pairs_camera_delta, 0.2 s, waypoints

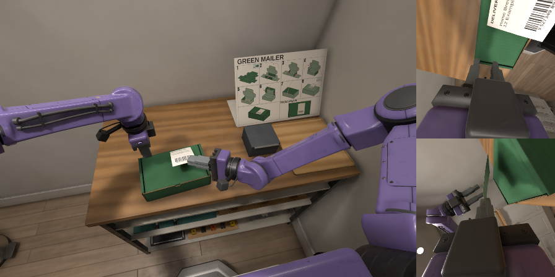R -50 71 633, -92 -13 36, 10 83 55, 0. L -204 37 649, -2 59 81, 30 77 -56, 28. Base. Head -12 52. Camera 1477, 0 -62 -79

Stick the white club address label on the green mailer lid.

R: position x=-37 y=+9 z=+3 rotation rx=-1.1 ry=+0.6 rz=-0.1 grip=-1 | L: position x=+0 y=+0 z=+0 rotation rx=+0.7 ry=-0.1 rz=+0.1 | base forward=+0 left=+0 turn_left=+0.0 | head pan=+0.1 tilt=-0.5
